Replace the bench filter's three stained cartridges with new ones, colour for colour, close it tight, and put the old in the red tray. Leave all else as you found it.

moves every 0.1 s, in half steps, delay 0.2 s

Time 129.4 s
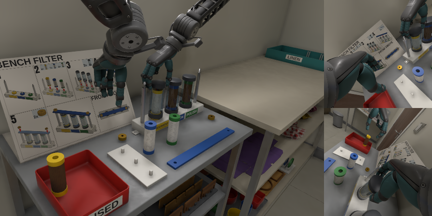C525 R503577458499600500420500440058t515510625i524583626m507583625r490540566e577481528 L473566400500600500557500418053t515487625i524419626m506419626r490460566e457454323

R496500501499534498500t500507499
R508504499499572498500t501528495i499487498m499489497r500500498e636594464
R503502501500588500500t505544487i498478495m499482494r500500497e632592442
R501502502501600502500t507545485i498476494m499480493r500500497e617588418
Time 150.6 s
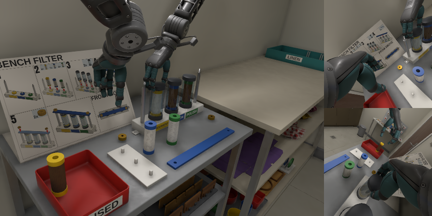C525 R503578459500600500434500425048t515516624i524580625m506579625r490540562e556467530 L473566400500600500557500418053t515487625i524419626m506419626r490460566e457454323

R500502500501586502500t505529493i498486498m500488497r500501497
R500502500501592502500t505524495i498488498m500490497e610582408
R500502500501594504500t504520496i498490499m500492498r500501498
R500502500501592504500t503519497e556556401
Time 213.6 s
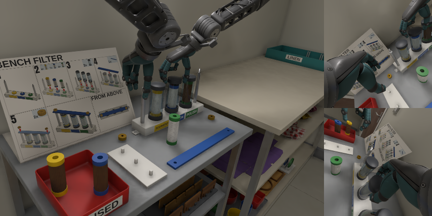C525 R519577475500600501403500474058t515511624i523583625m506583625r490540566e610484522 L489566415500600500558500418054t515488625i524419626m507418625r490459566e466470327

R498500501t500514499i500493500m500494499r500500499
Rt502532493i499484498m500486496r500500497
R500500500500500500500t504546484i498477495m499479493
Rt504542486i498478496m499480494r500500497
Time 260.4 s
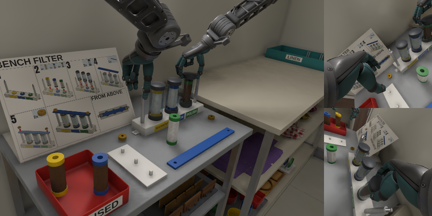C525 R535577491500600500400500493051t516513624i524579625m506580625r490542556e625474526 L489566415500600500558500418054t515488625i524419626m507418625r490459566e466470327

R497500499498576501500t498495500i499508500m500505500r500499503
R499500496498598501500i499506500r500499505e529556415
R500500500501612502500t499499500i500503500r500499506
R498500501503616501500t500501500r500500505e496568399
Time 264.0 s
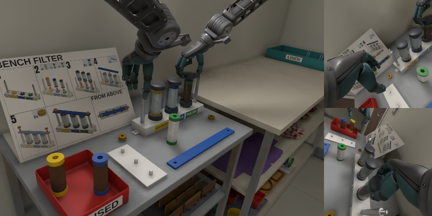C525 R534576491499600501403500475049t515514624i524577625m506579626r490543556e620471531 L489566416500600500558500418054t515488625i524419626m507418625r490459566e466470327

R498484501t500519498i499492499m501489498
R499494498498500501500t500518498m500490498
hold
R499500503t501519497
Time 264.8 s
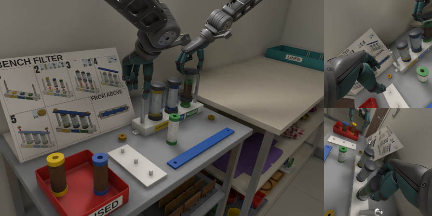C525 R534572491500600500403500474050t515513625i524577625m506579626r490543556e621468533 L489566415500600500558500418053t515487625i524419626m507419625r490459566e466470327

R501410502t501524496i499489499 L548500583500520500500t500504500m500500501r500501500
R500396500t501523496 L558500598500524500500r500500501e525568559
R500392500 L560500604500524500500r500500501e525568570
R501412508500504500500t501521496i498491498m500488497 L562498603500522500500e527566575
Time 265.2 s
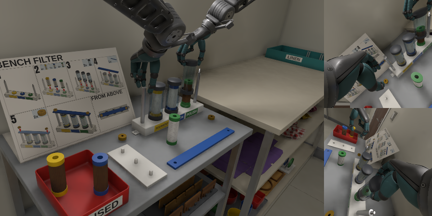C525 R534560491500600500403500474049t515514625i524577625m506579626r490543556e624462535 L495566425500600500551500414042t515480624i524422625m507422625r490460565e470478331

R502442525500512500500 L564498602500524500500e527562582
R502472546500524500500t501520497m500489497 L562500603500524500500e526556586
R501490563500534500500t501522496m500488497 L560500604502524499500e524548591
R504498577500540500500t501524496i499489499m500487497 L562502603502524499500
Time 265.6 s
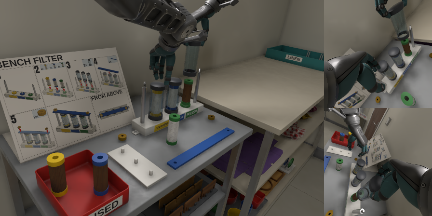C525 R535543493500600500403500477050t515513624i523577625m506579626r490543556e629452537 L508566446500600500536500407048t515484624i524422625m507421626r490460566e475491346

R507500580500542500500t502525495 L562506603500526500500
R512500576500542500500m500486496 L562512603500526500500
R519500572501542502500i499489498 L560520602500522500500e527522607
R530500566501542502500t501523496m500487497 L557526594502520499500
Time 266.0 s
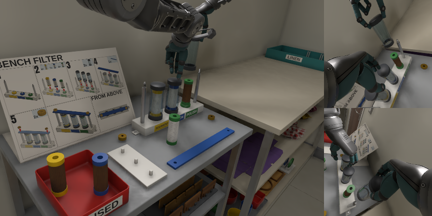C525 R536541507500600500400500503049t515514624i524577625m506579626r490543556e633448536 L520567467500600500519500402048t515484624i524422625m507421626r490460566e481500366

R537500563500542500500 L551528584502520499500
R544500559500542500500t501521496i499491498m500488497 L538530559499516498500
R551500554500542500500t501520497i499491499 L518532534
R559500551502542499500m501489497 L506528511
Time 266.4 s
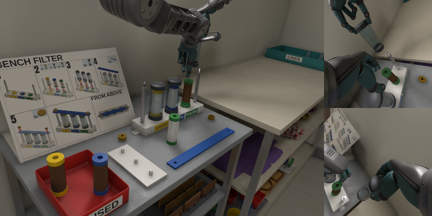C525 R541542521500600500405500532049t515514624i524577625m506579626r490543556e638443534 L532572487500600500504500400048t515484624i524422625m507421626r490460566e487504386

R562500550502540499500t501521496
R558500545500536500500
R551500537500532500500
R534500524500522500500 L498500501
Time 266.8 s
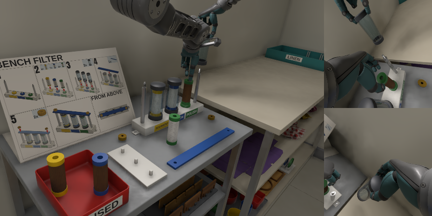C525 R552542532500600500419500558050t515513624i524577625m507579626r490543556e643437532 L535577491500600499500499400048t515484624i524422625m507421626r490460566e490504392

hold
hold
hold
hold
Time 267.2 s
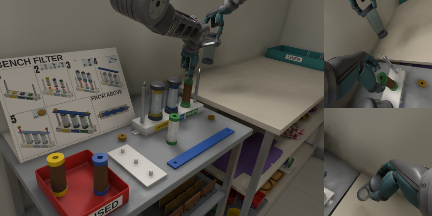C525 R560542538500600500429500571050t515513624i524577625m507579626r490543556e645433531 L535577491500600500500500400048t515484624i524422625m507421626r490460566e490504391

L502520499
L501538497t500496501i500504500m500504500
L501548497t500489499i499506499m500506498r500500499
L500544500t500497500i500503500m500503500r500501500
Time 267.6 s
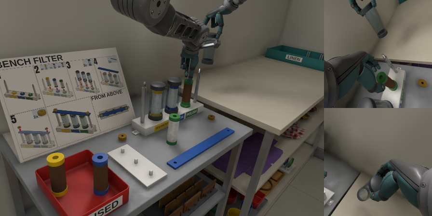C525 R560542537500600500429500570050t515513624i524577625m507579626r490543556e645433531 L534580491500600500500500400047t515484624i524422625m507422626r490460566e490504392

L500530500t501486497i499507499m499507498r500500499
Lt500503501i500499501m500499501r500500501
hold
Lt500496500i500503500m500502500r500499500
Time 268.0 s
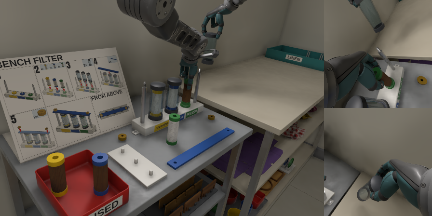C525 R560542537500600500429500570050t515513624i524577625m507579626r490543556e645433531 L535587491500600500500500400032t515475623i523428625m506428624r490460566e493504393

Lt502474493i499514497m499513496r500500497
Lt504458482i498522493m499521492r500500497
Lt505457479i498523492m499522491r500500497
Lt504460482m500521492r500500497
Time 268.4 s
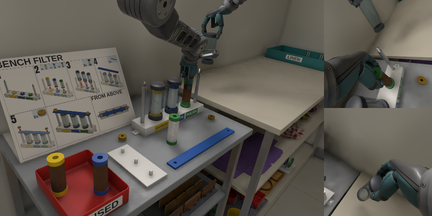C525 R560542537500600500429500570050t515513624i524577625m507579626r490543556e645433531 L535587490500600500501500400029t516474624i523429625m506429625r490460564e493504393

Lt503463484i498521494m500520493r500500497
L500496500t502470488i498517495m500516494r500500497
L500486500t501474491i498514497m500513496r500499497
L501472502t501481494i498510498m500510497r500499497e484498497
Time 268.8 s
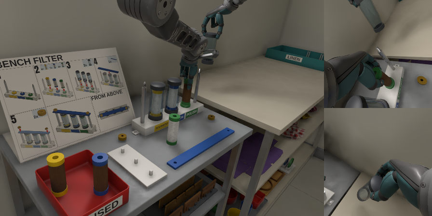C525 R560542537500600500429500570050t515513624i524577625m507579626r490543556e645433531 L535587491500600500501500400028t516473624i524431625m506430625r490460561e493504393

L501458504t500487496i498507498m500507498r500499497
L501452504t500491497i498506498m500506498r500499498
L500458500t500493499i499504499m500504499
L497472497t501492498r500499499
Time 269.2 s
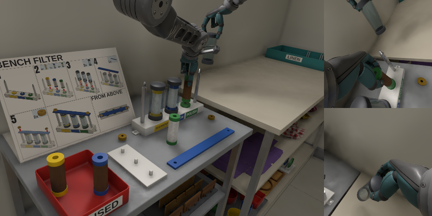C525 R560542537500600500429500570050t515513624i524577625m507579626r490543556e645433531 L535582491500600500501500400029t515474624i524430625m506429625r490458557e491504393

L499484498t501484497i499507499m500507498r500499500
Lt502476493i499512497m500511496
Lt503473491i498514496m500513495
Lt502476492i498513496
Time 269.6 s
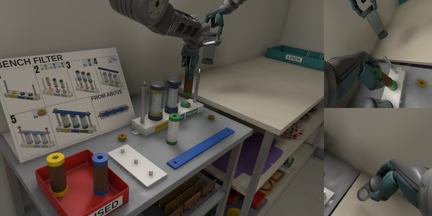C525 R560542537500600500429500570050t515513624i524577625m507579626r490543556e645433531 L535576490500600500501500400029t515474624i524430625m506429625r490457556e489504391

Lt502478493i498511497m500512496
Rt502521497 L499498492t502479493m500511496
L499492473500496500500t502479494i499510498
L501484442500492500500t502480494i499509498m499510497
L503474414500488500500r500500499
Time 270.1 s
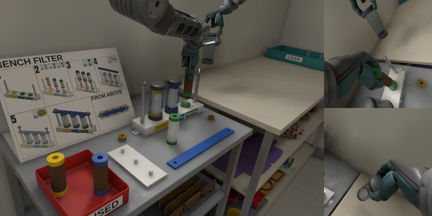C525 R560542537500600500429500570050t516513624i524578625m507579626r490543556e645433531 L535576490500600500500500400028t515474624i524431625m506430625r490457556e489504391

L503470395500486500500t502482495e489494404
L501468389500486500500m500509497
Rt501522496i498490498m499488497 L497468389500486500500
L492472388500486500500
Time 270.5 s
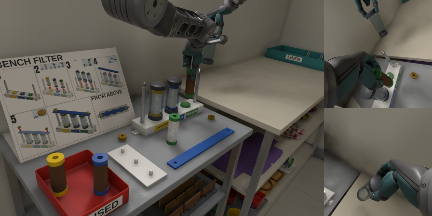C525 R560542537500600500429500570050t516513624i524578625m507579626r490543556e645433531 L535572475500600500508500400029t515474624i524431625m506430625r490457556e488504376

L479476388500484500500
Rt501524496m500487497 L467482391498484501500e473458408
Rt501525496i499489499 L454488395498484501500e464450415
L444494401501484502500e457442422
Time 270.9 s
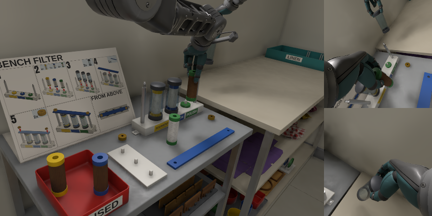C525 R560542537500600500429500570050t516513624i523577625m506579625r490543556e645433531 L533566452501600500518500402029t515474624i524431625m506430625r490457555e485499355

L436498404500484500500e457436426
Rt501524496 L434500405500484500500e455432433
Rt501522496m501488497 L432502405498484501500
Rt500521496i499490498 L433502407498486501500
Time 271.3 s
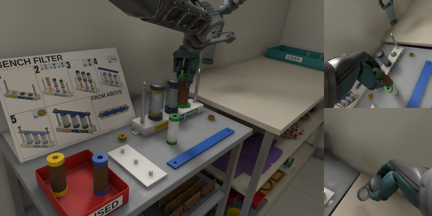C525 R560542537500600500429500570049t516514625i524578626m506579626r490543556e645433531 L522563431500600501529500404029t515474624i524431625m506430625r490457555e477487338

L431502408500486500500
Rt500520497i498491499m500489498 L429502408500484500500
Rt501521497i498491499 L425508414500484500500
Rt501523496m500488497 L419514423498484501500
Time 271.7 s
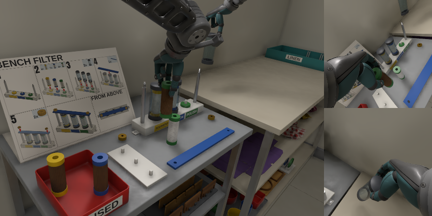C525 R560542537500600500429500570050t516513624i524577625m507579626r490543556e645433531 L509564413500600500539500408029t515474624i524431625m506430625r490457555e468472327

L411524434498484501500
L404530445498484501500e466458501
L401538455501484502500e470470506
L397542462501484502500e479482507
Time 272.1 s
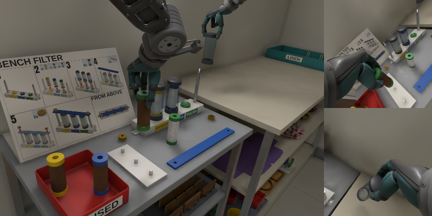C525 R560542537500600500429500570050t515513624i523578626m507579626r490543556e645433531 L492566397500600500549500413029t515474624i524431625m506430625r490457555e460458322

Rt501522496 L399544466500484500500
L398544470500484500500
L410538473498488501500
L431528480498490501500
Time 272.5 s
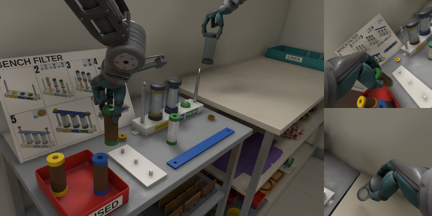C525 R560542537500600500429500570050t515513624i523578626m507579626r490543556e645433531 L472574389500600500559500419029t515474624i524431625m506430625r490457555e456454324

L457516488
hold
L497502499
hold
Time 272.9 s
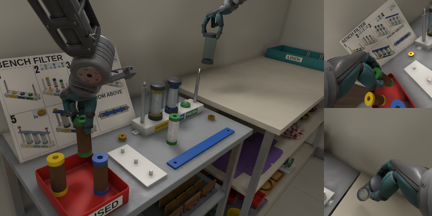C525 R560542537500600500429500570050t515513624i523578626m507579626r490543556e645433531 L457580384500600500564500423029t515474624i524431625m506430625r490457555e455454324

hold
L500524500
L501550497
L502568499
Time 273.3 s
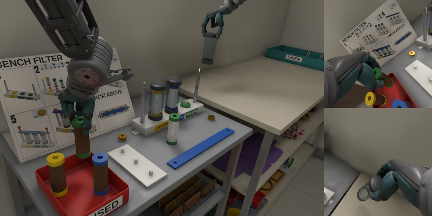C525 R560542537500600500429500570050t515513624i523578626m507579626r490543556e645433531 L457581384500600500564500423029t515474624i524431625m506430625r490457555e455454325

L501566497
L499552498
L502536499t502487497i498507499m500507498
L500518500t501496499i499502499m500503499
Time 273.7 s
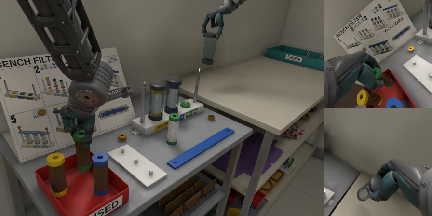C525 R560542537500600500429500570050t515513624i523578626m507579626r490543556e645433531 L457592384500600500564500423029t515474624i524431625m506430625r490457555e460464326

L500506500t500501500i500499500m500499500
Lt499503500i501497500m500497500
Lt500504500i500495500m500495500
Lt500506500i500495500m500494500r500502504
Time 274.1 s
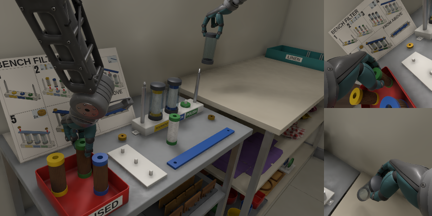C525 R560542537500600500429500570050t515513624i523578626m507579626r490543556e645433531 L457597384500600500564500423031t516476624i523430625m506429625r490457555e463468328

Lt500504500i500498500m500498500r500501505
Lr500500506
Lr500501506
hold
